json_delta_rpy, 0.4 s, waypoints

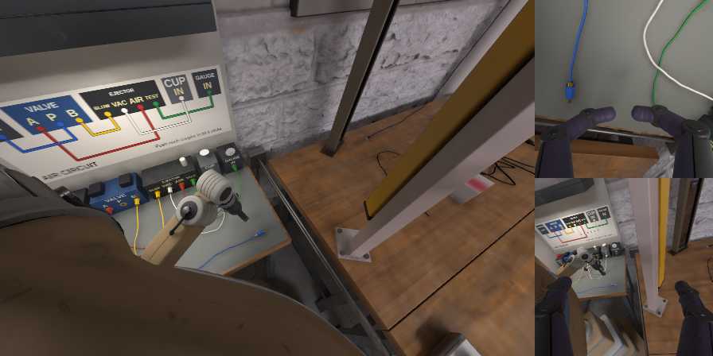R 241 -256 544, 45 78 -44, 76 -59 -27, 126, tips 0 -74 146, 0 74 147. L 308 275 91, 24 5 -97, 22 97 11, 17, tips 0 17 130, 0 -17 131. Base. Head 27 51. Camera 80 33 671, 56 29 -78, 45 -89 0

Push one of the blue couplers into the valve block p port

{"right": {"thumb": {"thumb_x": 0.0, "thumb_y": 0.1, "thumb_z": 0.0}, "index": {"index_x": 0.0, "index_y": -0.1, "index_z": 0.0}}, "left": {"position": {"x": -8.0, "y": -94.9, "z": -29.2}, "rotation": {"roll": -2.7, "pitch": -0.1, "yaw": -21.2}, "thumb": {"thumb_x": 0.0, "thumb_y": 0.8, "thumb_z": 0.0}, "index": {"index_x": 0.0, "index_y": 0.6, "index_z": -0.1}}, "base": {"forward": 0.1, "left": 0.1, "turn_left": 0.0}}
